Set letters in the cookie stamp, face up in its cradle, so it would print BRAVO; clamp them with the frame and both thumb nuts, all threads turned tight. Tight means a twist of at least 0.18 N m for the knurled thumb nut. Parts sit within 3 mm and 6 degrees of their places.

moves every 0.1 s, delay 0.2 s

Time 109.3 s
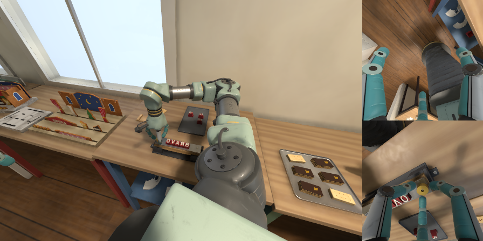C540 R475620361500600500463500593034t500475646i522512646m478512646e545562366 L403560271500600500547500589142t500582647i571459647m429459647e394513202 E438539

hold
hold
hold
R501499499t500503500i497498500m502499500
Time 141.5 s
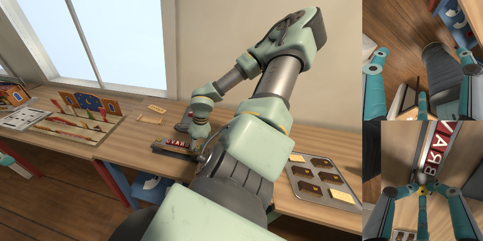C540 R518620346500600500547500588020t500482646i515509645m484509646e570513339 L402559267500600500546500589142t500582647i571459647m429459647e393513199 E438539

R501498499501537500500
R501498498501555500500
R501498498501568500500
R501498498500575501500
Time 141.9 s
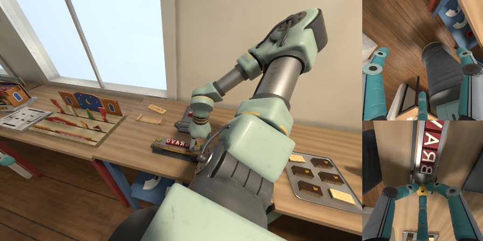C540 R519620346500600500565500576020t500482646i516508645m484510646e570513339 L402559267500600500546500589142t500582647i571459647m429459647e393513199 E438539

R500498498500577501500i488495494m511492494
R500498499500578500500
R500498499500579500500
R500498499500579500500
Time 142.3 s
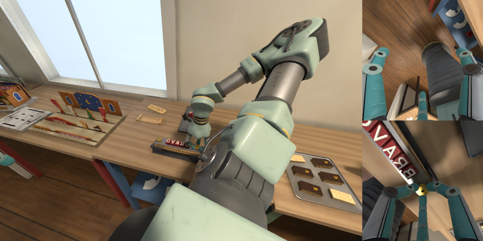C540 R519620345500600500599500511020t500482646i516508646m484510646e574517339 L402559267500600500546500589142t500582647i571459647m429459647e393513198 E438539

R500498498500579500500
R500498498500578500500e510518501
R500498498500578500500
R501498499500578500500
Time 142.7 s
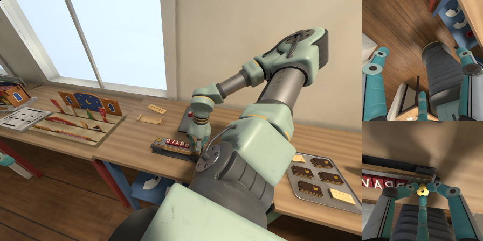C540 R518620346500600500576500435020t500482646i515509646m484510646e577522338 L402559267500600500546500589142t500582647i571459647m429459647e393513198 E438539

R500499499500579500500
R500498499500579499500
R500498499500579499500
R500498499500578500500
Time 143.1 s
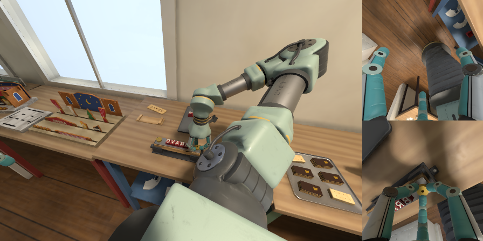C540 R518620346500600500504500400020t500482646i516509646m484510646e580527338 L402560267500600500546500589142t500582647i571459647m429459647e393513198 E438539

R500498499501578500500
R500498498501578500500e507518500
R500498498500579500500
R500499498500575500500
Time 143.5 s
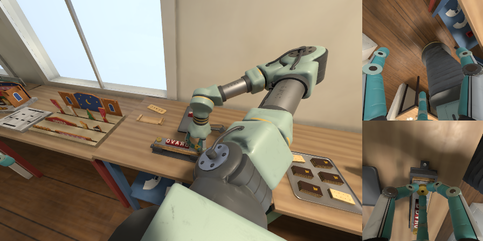C540 R519620346500600500430500428020t500482646i516509646m484509646e582531338 L402560267500600500546500589142t500582647i571459647m429459647e393513198 E438539

R500498499500556500500
R500498499500534500500
hold
hold
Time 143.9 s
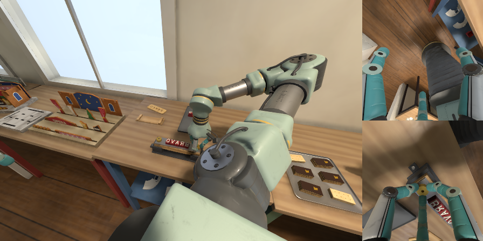C540 R518620345500600500400500493020t500482646i516509646m484509646e584535338 L402559267500600500546500589142t500582647i571459647m429459647e393513198 E438539

hold
hold
R500498499500499500500t500507497i492496496m508494496
R500498499500497500500t500502499i497498499m503498499
R500498499500491500500t500499500i501500500m499500500
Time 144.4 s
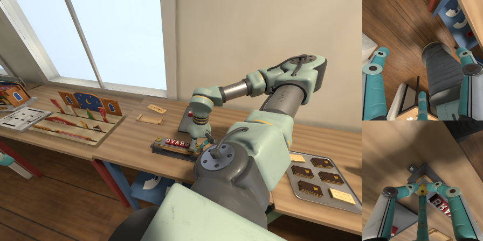C540 R518620346500600500400500501020t500482646i516509646m484509646e584536338 L402559267500600500546500589142t500582647i571459647m429459647e393513198 E438539

R501498499500482500500t500498500i502501500m498501500
R501498499500464500500t500497500i503502500m497502500
R501498499500447500500t500497500
R501498498500434500500
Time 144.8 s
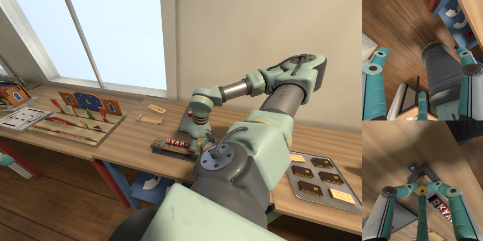C540 R518620346500600500400500490025t500480646i517509646m482510646e584535338 L402559267500600500546500589142t500582647i571459647m429459647e393513198 E438539

R501499498500428500500t500498500i502502500m499501500
R500499498500425500500t500498500m499501500
R500499498500424500500i502501500m498501500e493489503
R500498499500424501500
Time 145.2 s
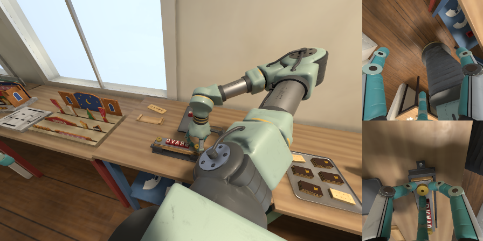C540 R519620346500600500427500432030t500477646i520511646m480511646e582531338 L402559267500600500546500589142t500582647i571459647m429459647e393513198 E438539

R500498499500424501500
R501498499500424500500
R501499499500424500500
R501499499500424500500
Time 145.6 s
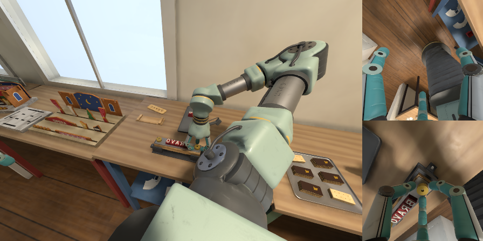C540 R518620346500600500497500400033t500475646i521512646m478512646e581528338 L402559267500600500546500589142t500582647i571459647m429459647e393513199 E438539

R500499499500424500500
R500498499500424500500e492489502
R500498498500424501500
R501498498500424501500
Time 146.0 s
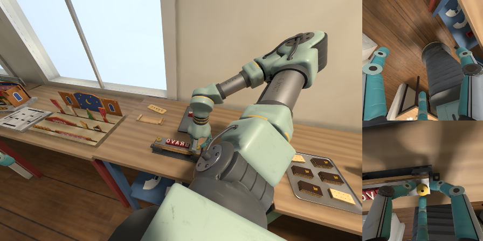C540 R519620346500600500569500428034t500475646i521512646m478512646e578523339 L402559267500600500546500589142t500582647i571459647m429459647e393513198 E438539

R501499498500424500500
R501499499500424500500
R500499499500424500500
R500498499500424500500
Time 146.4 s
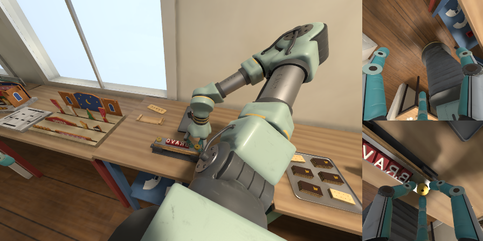C540 R519620346500600500600500499034t500475646i521512646m478512646e575519339 L402559267500600500546500589142t500582647i571459647m429459647e393513198 E438539

R500498499500424500500
R501498499500424500500
R501499498500425500500
R501499499500425500500
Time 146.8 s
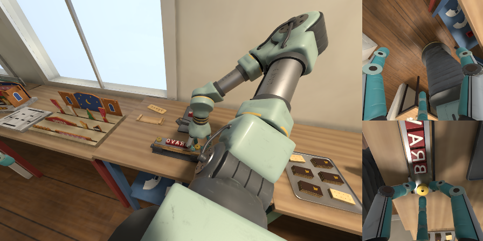C540 R519620346500600500571500570034t500475646i521512646m478512646e571514339 L402559267500600500546500589142t500582647i571459647m429459647e393513198 E438539

R500499499500424500500
R500498499500424500500
R500498499500424500500
R501498498500424500500e485489501
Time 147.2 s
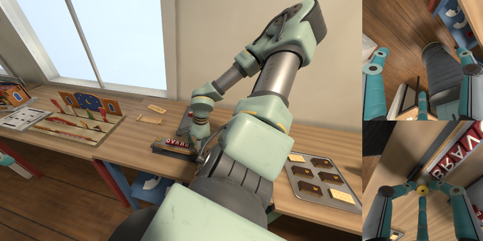C540 R519620346500600500501500600034t500475646i521512646m478512646e567510339 L402559267500600500546500589142t500582647i571459647m429459647e393513199 E438539

R501499498500428500500
R501499498500446500500
R501499499500468500500
hold
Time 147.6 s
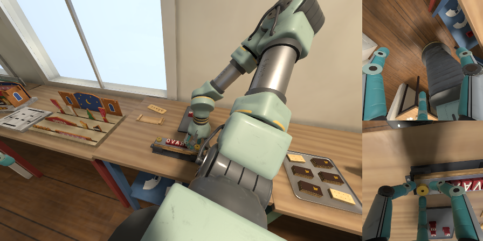C540 R519620346500600500430500572034t500475646i521512646m478512646e563506339 L402559267500600500546500589142t500582647i571459647m429459647e393513199 E438539

hold
hold
hold
Rt500503500i497499500m503499500
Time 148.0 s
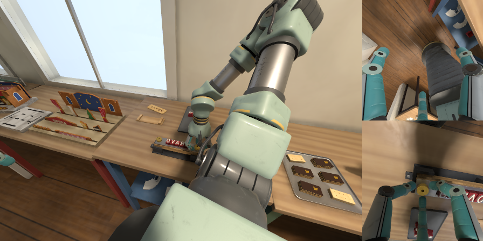C540 R519620346500600500418500557034t500475646i521512646m478512646e561504339 L402559267500600500546500589142t500582647i571459647m429459647e393513198 E438539

R500499498500502500500t500504500m504498500
R500499498500508500500t500504500i497498500
R500499498500518500500t500504500i497498500m504498500
R500499498500536500500t500501500i499499500m501499500
R501499498500553500500t500506497i492496496m508495496
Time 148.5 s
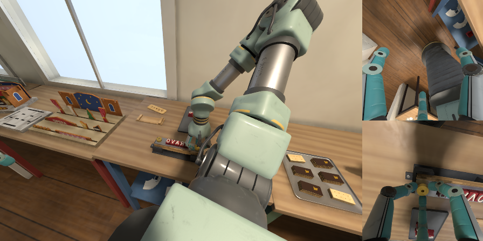C540 R519620346500600500420500560026t500479646i519511646m482511646e561505339 L402559267500600500546500589142t500582647i571459647m429459647e393513199 E438539

R501499499500566500500t500511495i487493493m513492493
R501499499500571500500t500508497i490495496m511493495
R500498499500574500500t500508496i488494494m511492494
R500498499500574500500
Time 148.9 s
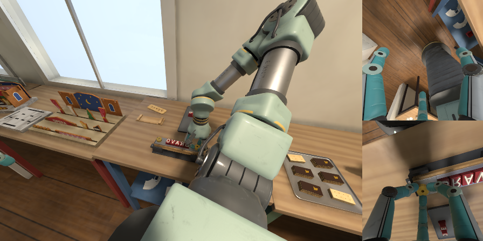C540 R519620345500600500461500592021t500482645i516508645m485510645e564507339 L402559267500600500546500589142t500582647i571459647m429459647e393513198 E438539

R500498498501575500500i488495494
R501498498501575500500
R500498498501575500500
R501498499500575500500
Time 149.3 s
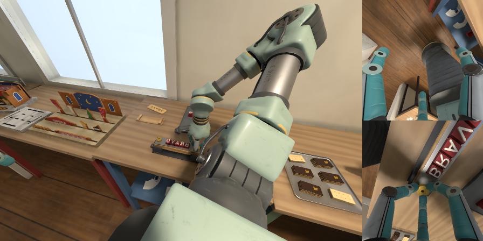C540 R519620345500600500536500593021t500482645i516508645m485510645e568512339 L402559267500600500546500589142t500582647i571459647m429459647e393513198 E438539

R501498499500575500500
R501498499500575500500
R500498499500575500500
R500498498501575500500
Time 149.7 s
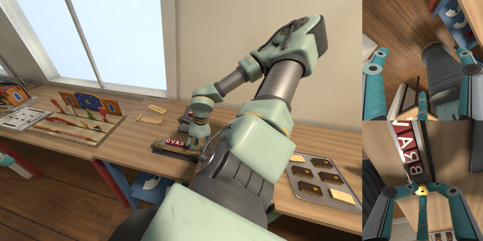C540 R519620345500600500591500541021t500482645i516508645m485510645e572516339 L402559267500600500546500589142t500582647i571459647m429459647e393513198 E438539

R500498498501575500500
R500498498501575500500e511518501
R500498499500575500500i488496495m510491494
R500498499500575500500
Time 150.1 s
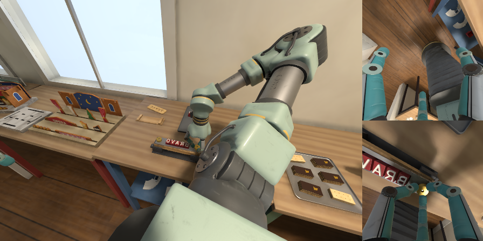C540 R518620345500600500594500465021t500482645i516508645m485510645e576520339 L402559267500600500546500589142t500582647i571459647m429459647e393513198 E438539

R501498499500575500500
R500498499500575500500
R500498499500575500500
R500498498500575500500t500509496i487495494m512491493
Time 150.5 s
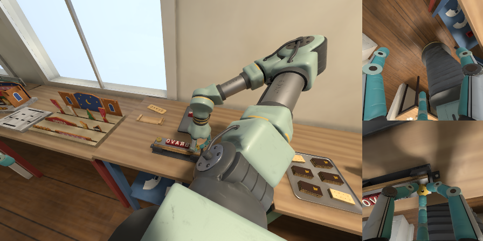C540 R518620345500600500542500409020t500482645i516509645m484509645e579525339 L402559267500600500546500589142t500582647i571459647m429459647e393513198 E438539

R500498498500575500500
R500498498500575500500i488495494m511492494e507517500
R500498499500575500500
R500498499501574500500
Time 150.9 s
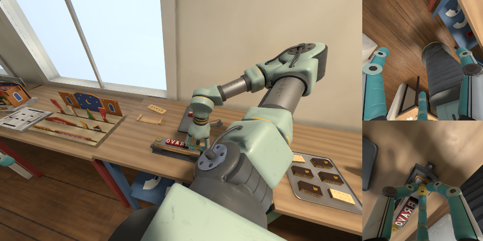C540 R518620345500600500466500406020t500482645i516509645m484509645e581529338 L402560267500600500546500589142t500582647i571459647m429459647e393513198 E438539

R500498499500574500500
R500498498500571500500t500508497
R500498499500554500500
hold
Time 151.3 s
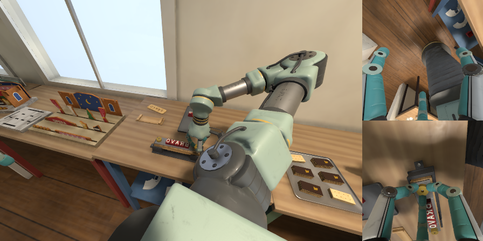C540 R518620345500600500410500456020t500482645i516508645m484509645e583533338 L402559267500600500546500589142t500582647i571459647m429459647e393513198 E438539

Rt500509496
hold
Ri489496495m510492494
hold
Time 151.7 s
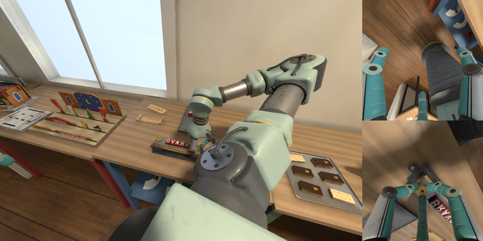C540 R518620346500600500400500492020t500482646i516508645m484509645e584535338 L402559267500600500546500589142t500582647i571459647m429459647e393513198 E438539

Rt500506497i492497496m508494496
R501498498t500502499i497499499m503498499
R501498498500498500500t500499500i501500500m499500500
R501498498500491500500t500498500i502501500m498501500
R501498498500482500500t500497500i503502500m498501500
R501498499500464500500
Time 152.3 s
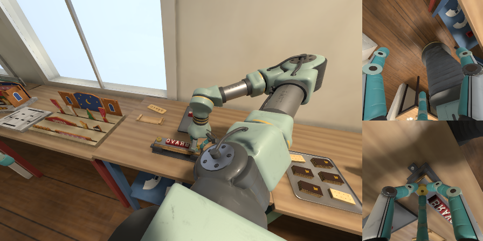C540 R518620345500600500400500492023t500481646i516509645m483509646e584535338 L402559267500600500546500589142t500582647i571459647m429459647e393513198 E438539

R501498499500448500500
R500498499500435500500e493491503
R500499499500429500500m499501500
R500499499500426500500t500498500i501501500m498502500
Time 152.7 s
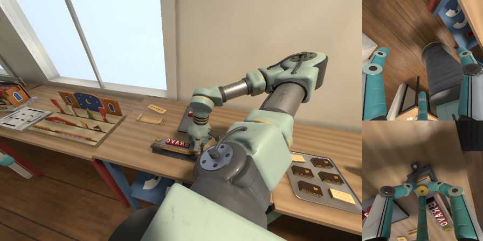C540 R519620345500600500407500464028t500478646i519510645m481510646e583533338 L402559267500600500546500589142t500582647i571459647m429459647e393513198 E438539

R501499499500425500500t500498501i502501501
R501498498500425500500i502502501
R501498498500425500500
R500498498500425500500t500499500e493489502
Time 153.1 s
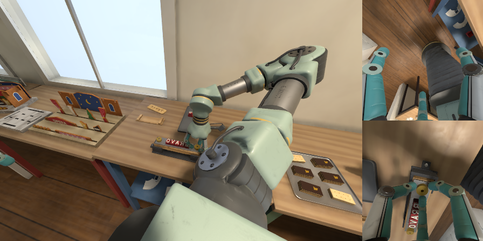C540 R518620346500600500456500410031t500476646i520511646m480512646e581530338 L402559267500600500546500589142t500582647i571459647m429459647e393513198 E438539

R500499498500425500500
R500499499500425501500m499500500
R501499499500425501500
R501498499500425501500
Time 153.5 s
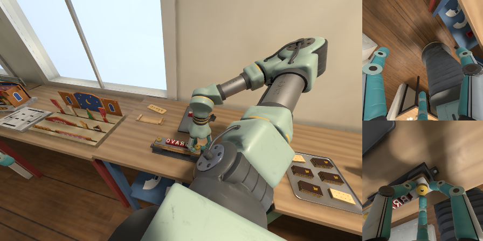C540 R518620345500600500532500405033t500475646i521512646m479512646e579526339 L402559267500600500546500589142t500582647i571459647m429459647e393513199 E438539

R501498499500425500500
R500498499500425500500
R500499499500425500500
R500499499500426500500
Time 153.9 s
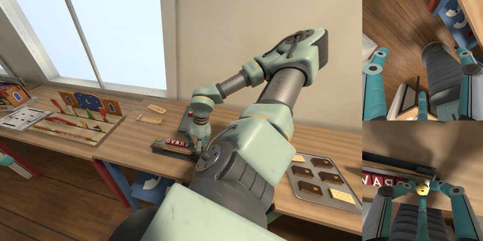C540 R519620345500600500589500455034t500475646i521512646m478512646e577521339 L402559267500600500546500589142t500582647i571459647m429459647e393513198 E438539

R501499499500426500500
R501498498500425500500e490489502
R501498498500425500500
R500498498500425501500
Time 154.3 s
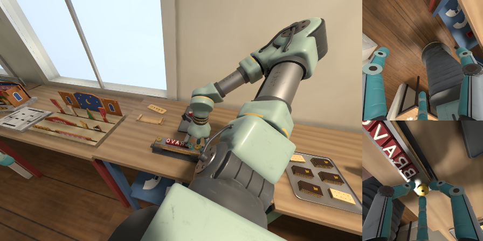C540 R518620346500600500595500531034t500475646i521512646m478512646e573517339 L402559267500600500546500589142t500582647i571459647m429459647e393513198 E438539

R500499499500425501500
R500499499500425500500
R501499499500425500500
R501498499500425500500
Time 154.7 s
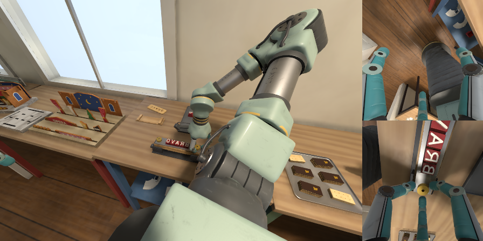C540 R518620345500600500546500589034t500475646i521512646m478512646e570513339 L402559267500600500546500589142t500582647i571459647m429459647e393513199 E438539

R501498499500425500500
R500498499500425500500
R500499499500429500500
R500499498500447500500
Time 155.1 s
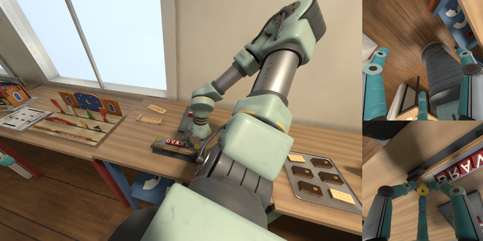C540 R519620345500600500470500595034t500475646i521512646m478512646e565508339 L402559267500600500546500589142t500582647i571459647m429459647e393513198 E438539

hold
R501498498500486500500
hold
hold
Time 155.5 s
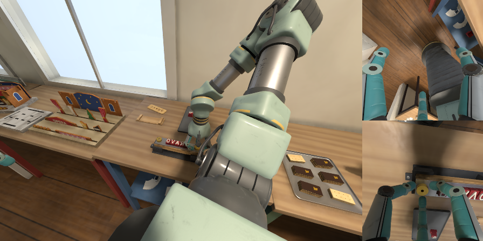C540 R519620346500600500420500560034t500475646i521512646m478512646e561505339 L402559267500600500546500589142t500582647i571459647m429459647e393513198 E438539

hold
R500499499
Rt500504500i497498500m503499500
R500499499500501500500t500505500i496498500
R501499499500503500500i496498500m503498500
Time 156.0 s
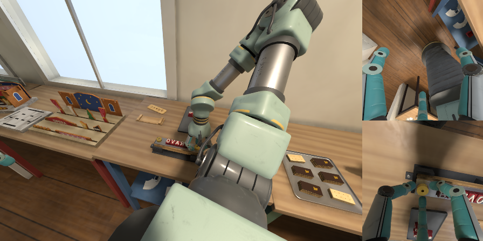C540 R519620345500600500417500556034t500475646i521512646m478512646e561504339 L402559267500600500546500589142t500582647i571459647m429459647e393513198 E438539

R501500499500509500500t500504500i497498500m503498500
R501500499500518500500t500501500i500499500m500500501
R500500499501536500500t500505498i494496497m505497498
R500499499501553500500t500509496i488493494m511494494
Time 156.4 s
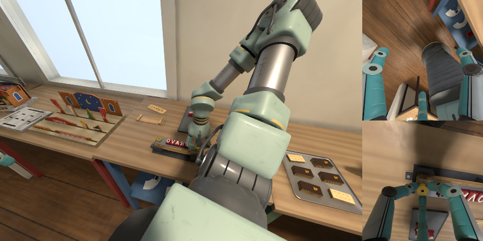C540 R519620346500600500420500560025t500480647i517510647m482510646e561505339 L402559267500600500546500589142t500582647i571459647m429459647e393513198 E438539

R500499498501565500500i488495494
R501498499500571500500m509494496
R501498498500574500500i489497495
R501498499500575500500
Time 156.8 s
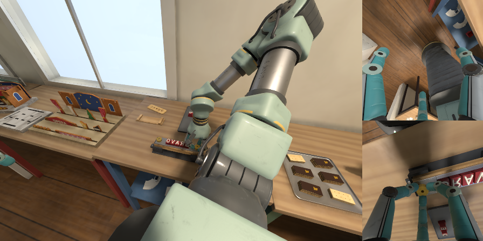C540 R519620346500600500460500592021t500482646i516508646m484510645e564508340 L402559267500600500546500589142t500582647i571459647m429459647e393513199 E438539

R501498498500575500500
R501498498501575500500
R501498498501575500500
R501498498501575500500
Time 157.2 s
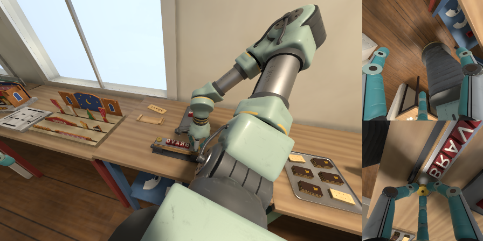C540 R519620345500600499536501593021t500482646i516508646m484510646e569512339 L402559267500600500546500589142t500582647i571459647m429459647e393513198 E438539

R500498498500575500500
R500498499500575500500
R500498499500575500500t500506497i489498496m508493496e511519501
R500498499501575500500
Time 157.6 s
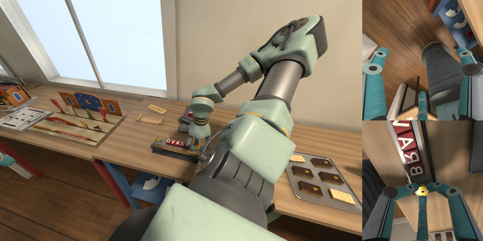C540 R519620345500600500591500541021t500482646i516508646m483510646e572516339 L402559267500600500546500589142t500582647i571459647m429459647e393513198 E438539

R500498499501575500500
R500498499501575500500
R500498499500575500500
R500498498500575500500
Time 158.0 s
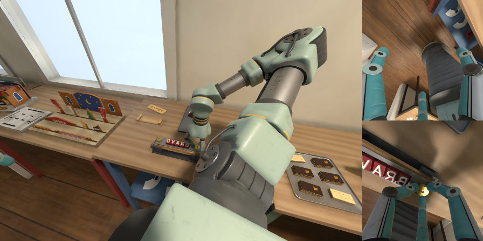C540 R519620345500600500594500465021t500482646i516510646m483510646e576521339 L402559267500600500546500589142t500582647i571459647m429459647e393513198 E438539

R500498498500575500500
R500498498500575500500
R501498498501575500500
R500498499501575500500t500507497i489495495m510494495e507517501
